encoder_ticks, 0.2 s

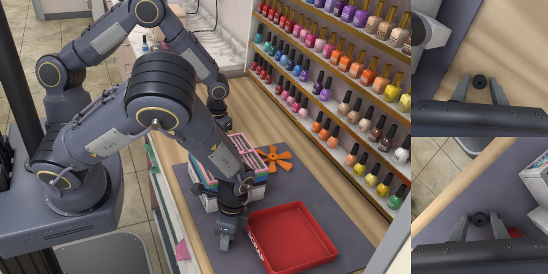R joints 29 35 9 113 -47 33 -125, 394 -332 23, -1 0 -100, 60 80 0, 42. L joints -31 62 -24 87 2 39 43, 507 56 15, 0 1 -100, -44 90 1, 39. Torso joints 530. Base. Camera 141 -803 755, 29 74 -61, 94 -34 3
2378,2448,2149,3335,1515,2428,624,42,1694,2758,1779,3041,2076,2495,2533,39,530,0,0,2048

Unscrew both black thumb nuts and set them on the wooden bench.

2378,2448,2149,3335,1515,2428,624,43,1695,2759,1779,3041,2076,2495,2534,43,530,0,0,2048
